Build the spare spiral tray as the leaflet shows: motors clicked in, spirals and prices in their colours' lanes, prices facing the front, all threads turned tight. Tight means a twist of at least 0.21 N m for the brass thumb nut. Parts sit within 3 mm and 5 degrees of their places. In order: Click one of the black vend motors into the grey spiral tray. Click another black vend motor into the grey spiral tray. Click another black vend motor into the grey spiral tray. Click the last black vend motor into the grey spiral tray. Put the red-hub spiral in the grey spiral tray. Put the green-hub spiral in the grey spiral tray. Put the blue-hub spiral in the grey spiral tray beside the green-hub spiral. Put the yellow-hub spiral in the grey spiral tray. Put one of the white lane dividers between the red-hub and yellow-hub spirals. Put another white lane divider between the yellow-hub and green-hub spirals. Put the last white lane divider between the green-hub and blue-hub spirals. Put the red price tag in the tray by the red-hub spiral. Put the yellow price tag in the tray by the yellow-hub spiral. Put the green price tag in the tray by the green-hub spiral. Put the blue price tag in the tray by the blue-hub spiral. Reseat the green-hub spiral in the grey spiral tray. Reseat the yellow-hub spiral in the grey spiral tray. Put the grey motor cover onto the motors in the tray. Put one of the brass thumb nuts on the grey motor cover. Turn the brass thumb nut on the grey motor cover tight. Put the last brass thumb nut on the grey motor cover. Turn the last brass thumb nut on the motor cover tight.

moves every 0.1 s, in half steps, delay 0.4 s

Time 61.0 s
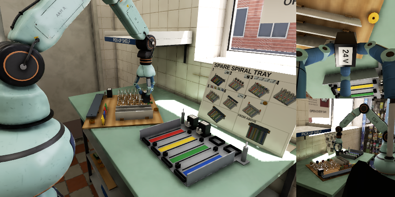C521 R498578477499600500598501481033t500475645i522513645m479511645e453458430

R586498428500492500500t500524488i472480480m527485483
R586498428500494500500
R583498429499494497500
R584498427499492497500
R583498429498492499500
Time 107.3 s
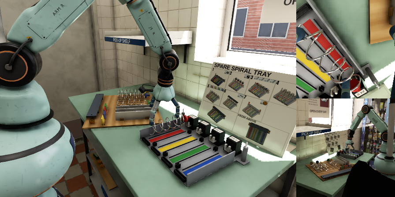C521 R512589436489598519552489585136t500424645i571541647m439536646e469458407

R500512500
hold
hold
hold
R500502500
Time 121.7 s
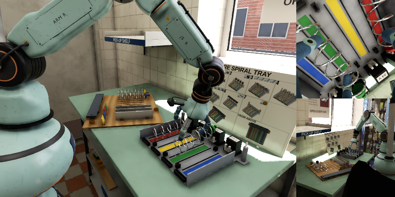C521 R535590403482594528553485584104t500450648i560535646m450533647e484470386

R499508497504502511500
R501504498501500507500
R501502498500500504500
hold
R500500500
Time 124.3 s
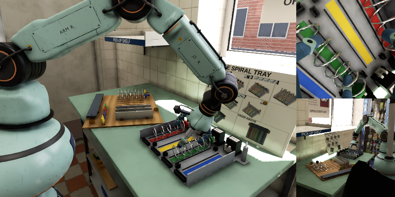C521 R535597403468588534556489582105t500448647i560535646m450534647e491483383

Rt500506501m496499500
Rt500505500
Rt500504500
Rt500503500m499500500
hold
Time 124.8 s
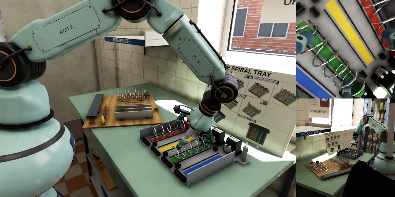C521 R535597403468588534556489582120t500438646i560535646m438538646e491483383

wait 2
R502500501
hold
R501500503
hold
R502498501
R503490495
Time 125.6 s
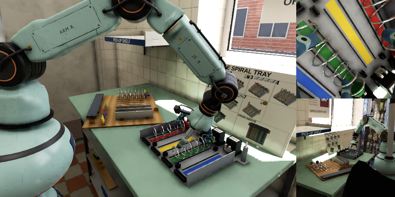C521 R536597403468588534556489582118t500444647i560535646m435538646e491483383

R503482490
R505476489
R507478490
R505486494
R504494497
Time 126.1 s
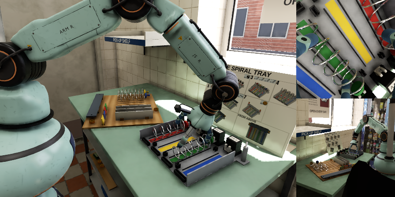C521 R536596403468588534556489582118t500444647i560535646m435538646e491483383

hold
hold
R499488502t500488500m505497500
R499478502497500496500t500487500
R497476505491500491500
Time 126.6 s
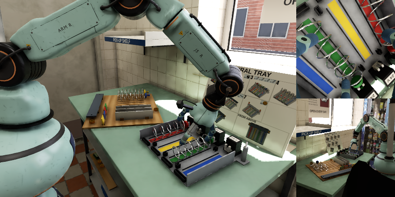C521 R537592401468588534556489582118t500444647i560535646m435538646e490481382

R494482508489498486500m501499500
R495490511486496482500
R495496511483496481500t500499500
R497500512481496480500
R497502512482496478500
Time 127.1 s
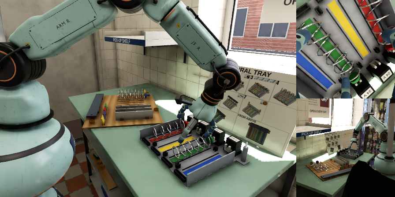C521 R537588401472591530556490582122t500432647i560535646m440535646e488477384

R495508511484498481500
R496516509487498485500
R497522507491498491500
R497522505495498496500
R499514502
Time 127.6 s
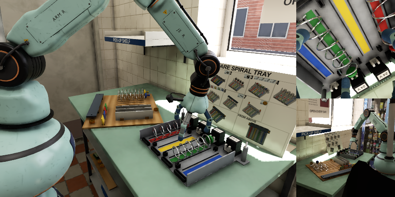C521 R536587404487598516551492586123t500430647i560535646m440535646e481467390

R500506500
hold
hold
R499502502498500499500
R498506504495500497500
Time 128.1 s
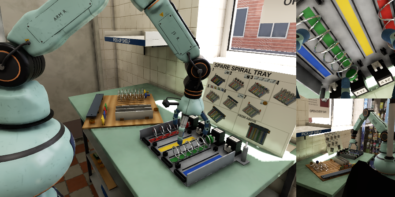C521 R536592405495599509549494587123t500430647i560535646m440535646e480466393

R498510504495500497500
R499510502
R499512502498500499500
R499512502
R500512500
R500510500
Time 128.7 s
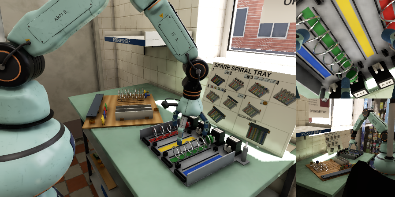C521 R536593405496600507549496587123t500430647i560535646m440535646e480466394

R500510500
R499512502
R499510502
hold
hold
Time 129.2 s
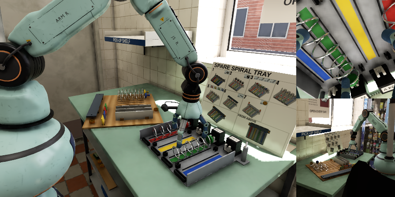C521 R535597406497600506549496587123t500430647i560535646m440535646e481468395

R500500500t500506500m505497500
Rt500511501m511494501
Rt500511501
Rt500510500m509494500
Rt500510500m511493500
Rt500512500m511492500
Rt500515500m511491501
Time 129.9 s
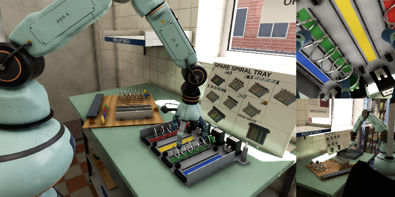C521 R535598406497600506549496587117t500435647i560535646m444532647e482469395

Rt500517500
Rt500518500m510491501
hold
hold
hold
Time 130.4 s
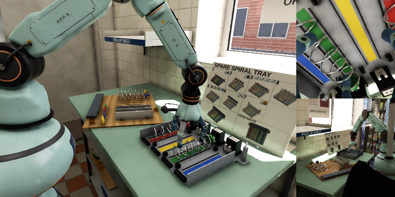C521 R535598406496600506549497587109t500443647i560535646m448532647e482469395

R504486502
R504470502
R504456500506500501500
R503454495513500506500
R506458492520500509500
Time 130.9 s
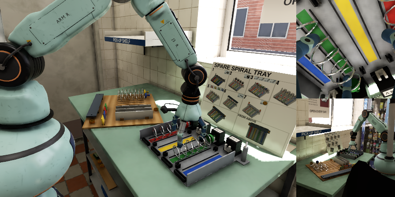C521 R535598406496600506550497587108t500446648i560535646m447534647e482469395

R506470492523500511500
R508486493521502512500
R505498494517502510500
R502512496513500506500
R501520498507500503500
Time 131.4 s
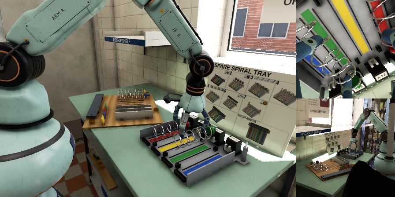C521 R536587405491598516551490586105t500451648i560535646m448536647e479465392

R500516500
hold
hold
hold
R495510496501502498500
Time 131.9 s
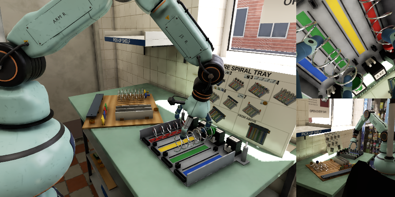C521 R537589404484595528552484584104t500452648i560535646m448536647e483470387

R490520493502506496500
R489522495500508496500
R491518496500506496500
R495512497
hold
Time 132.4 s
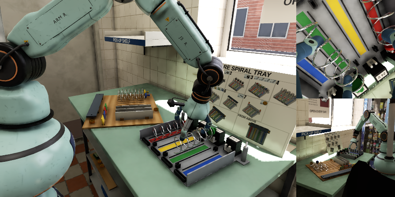C521 R536591404485595529553483583103t500453648i560535646m449535647e483470386

hold
hold
R500498500501500503500
R500500500503500508500
R500504500504500511500
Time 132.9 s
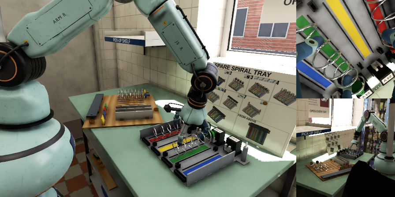C521 R535594403488595529556482581103t500453648i560535646m449534647e484470386

R500508500503500508500
R502510501502500505500
R502510501
R502510501
R502512501
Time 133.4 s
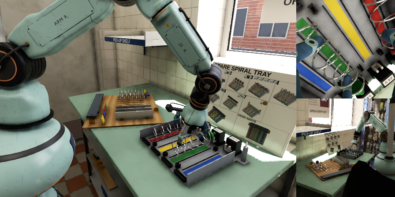C521 R535595403483594531557484581103t500453648i560535646m449534647e485473385

R502512501
R502510501
hold
hold
hold
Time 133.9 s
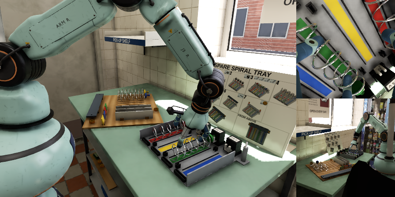C521 R535598403481593531557484581103t500453648i560535646m449534647e487476385

Rt500483498m495503500
Rt500481499m494504500
Rt500480498m493504500
Rt500491498m494503499
Rt500502499m494501500
Rt500507500m495500500
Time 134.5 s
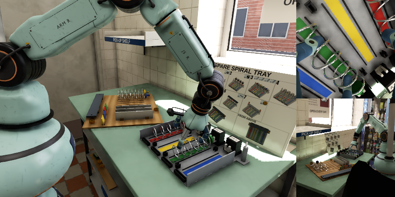C521 R535599404481593531557484581104t500450648i560535646m449534647e488477385

Rt500507501m495499500
Rm496500500
Rt500503500m496500500
Rm497501500
hold
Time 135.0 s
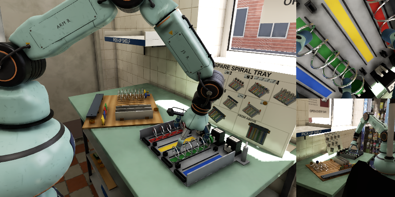C521 R535599404481593531557484581121t500435646i560535646m440538647e488477385

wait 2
R502502501
hold
R504500502
hold
R500498500
R500490496
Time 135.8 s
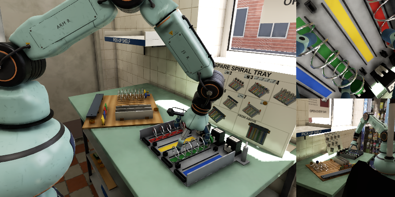C521 R535599404481593531557484581120t500442646i560535646m434539647e488477385

R500480491
R503474490
R504476491
R503486495
hold
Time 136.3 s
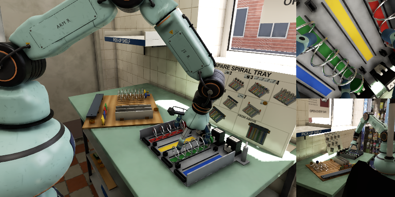C521 R536598403481593531557484581120t500442646i560535646m434539647e487477385

hold
hold
R497486507t500482501i508505500m498501500
R493476514t500480500
R484476530500502500500t500483500
R476482546502504501500
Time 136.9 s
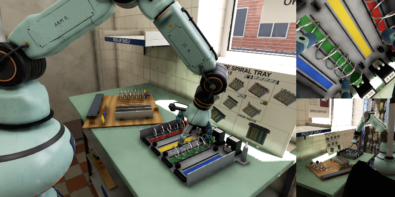C521 R536593402481593531557484581120t500442646i560535646m434539647e486474384

R470486559500506500500
R465494568500506500500
R460496579500506500500
R454496587500506500500
R451498592502506501500
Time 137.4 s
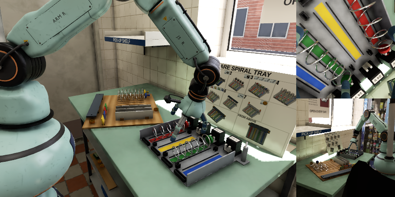C521 R533589408482593532558484580142t500422647i569540646m432540646e483469387

R451498594502506501500
R451496594500506500500
R451496594500506500500
R451498592502506501500
R451496594503508499500
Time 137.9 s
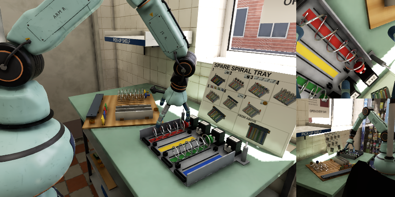C521 R520588432484593533563484576142t500421647i569540646m432540647e476463399

R451496594503508499500
R451496592502506501500
R452496595502506501500
R452496595503506499500
R451498594501506498500
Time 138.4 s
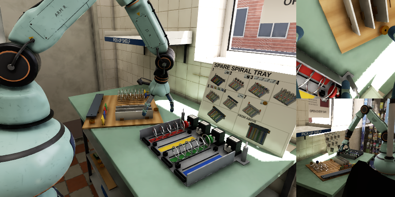C521 R508587455487593534567484572142t500421647i569540646m432540647e468459412

R451498594500508500500
R451496594502508501500
R451496594502506501500
R451496594503506499500
R451498594503506499500
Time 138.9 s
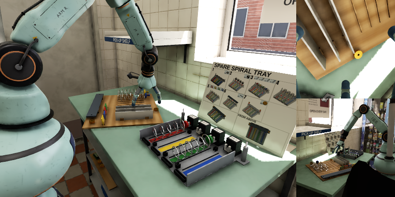C521 R493586483490593535572483567142t500421647i569540646m432540647e460459424

R451496594502506501500
R451496594502508501500
R451496594503508499500
R451498592503506499500
R456498583502506501500
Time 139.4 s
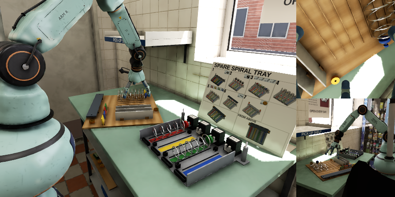C521 R479585508492593536576482562142t500421647i569540646m432540647e452462437

R463500573502506501500
R470506563
R476514555502502501500
R484520539502502501500
R494520522
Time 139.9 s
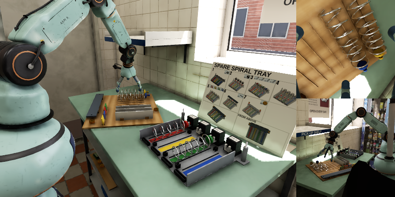C521 R467584530494593537580482558142t500421647i569540646m432540647e444468448

R497510510
R499504502
hold
hold
R502502501
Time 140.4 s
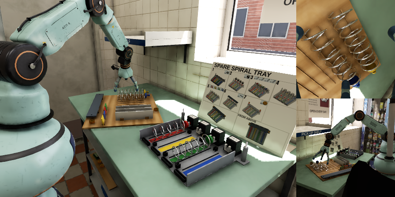C521 R462589543495592538581482556142t500421647i569540646m432540647e441476456

R501506503
R501510503501502498500
R500510504
R500510504
R503512504
R503512504
